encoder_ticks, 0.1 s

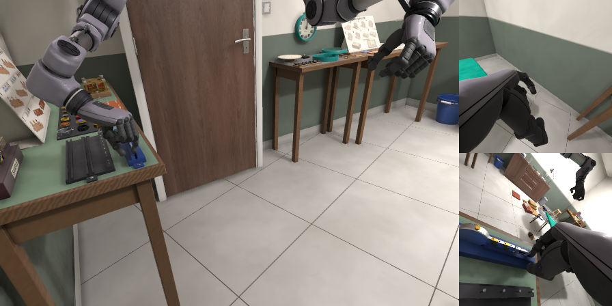R joints 3 40 75 87 -77 -100, 399 -435 901, 16 10 -98, 19 97 13, 4, tips 15 33 125, 22 61 126, 5 43 74, -11 40 66, -27 37 60. L joints 33 0 75 42 -83 -2, 607 107 1056, -28 -57 -77, -93 36 7, 32, tips 15 -14 109, 24 -79 111, 5 -43 74, -11 -40 66, -27 -38 59. Torso joints 633. Base. Camera 1064 -370 1197, -85 26 -47, 32 94 -6
2078,2509,2902,3034,1177,909,4,15,33,125,22,61,126,5,43,74,-11,40,66,-27,37,60,2420,2043,2898,2526,1106,2028,32,15,-14,109,24,-79,111,5,-43,74,-11,-40,66,-27,-38,59,633,0,0,2048

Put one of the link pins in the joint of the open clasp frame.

2072,2513,2906,3039,1179,909,4,15,33,125,22,61,126,5,43,74,-11,40,66,-27,37,60,2420,2043,2898,2527,1106,2028,32,15,-14,109,23,-79,110,5,-43,74,-11,-40,66,-27,-38,59,633,0,0,2048
